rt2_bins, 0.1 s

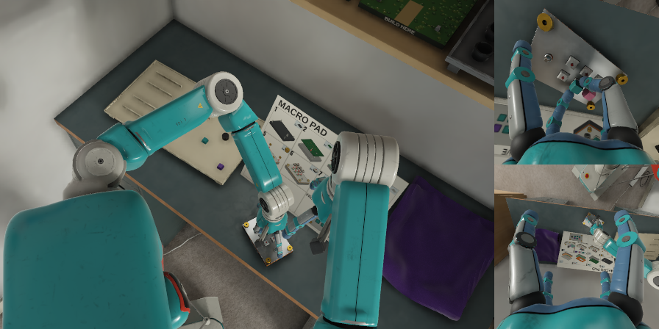R 419 35 559, 0 0 -100, -1 100 0, 126, tips 0 -73 123, 72 0 123, 0 72 123, -72 0 123. L 414 221 43, 1 -1 -100, -100 -10 0, 17, tips 0 15 123, 80 0 120, 0 -15 123, -80 0 120. Base. Camera 194 -184 1245, 15 46 -88, 97 -25 4

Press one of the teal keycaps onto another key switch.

0 128 128 128 128 128 128 0 128 128 128 128 128 128 128 128 128 128 128 128 128 128 129 128 128 128 220 128 129 128 131 128 126 128 127 128 125 128 126 128 128 128
